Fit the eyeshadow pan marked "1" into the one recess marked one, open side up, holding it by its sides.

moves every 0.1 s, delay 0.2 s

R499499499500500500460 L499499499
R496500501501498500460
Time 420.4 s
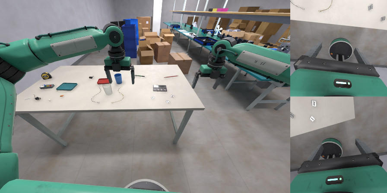C543 R587587362500600500600500494110e642544288 L469575356500600500600500495110e388533314

R490502506503496500460
R482506511505494501467
R475511516506492501500
R471517519506492501500
R467522521506492502500
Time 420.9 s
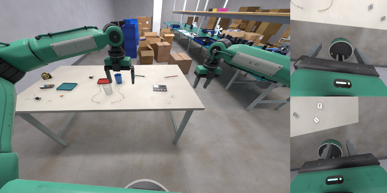C543 R580590367499600506600501503050e639545293 L469575356500600500600500495110e388533314

R466526522507491502500
R467528522508490502500
R469531520508490502500e483514518
R471534518507490501500e484516516
R474536517507490501500e484518515
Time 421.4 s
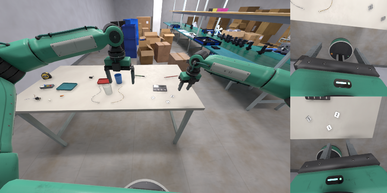C543 R562606379494598517598503521050e630552303 L469575356500600500600500495110e388533314

R476538516508490502500
R480536513508491502500
R484533510507492502500
R489527507506492501500
R493522504505493501500
